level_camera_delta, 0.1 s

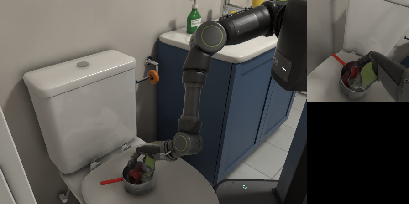R -56 608 596, -42 88 -21, -57 -8 81, 55, tips 16 15 113, 26 86 113, 7 85 114, -12 48 56, -26 45 51. Camera 674, -1 50 86, 100 1 0

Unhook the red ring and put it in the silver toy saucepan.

R500500500500500500502t501498500i500500500m500502500r500500501l500500500
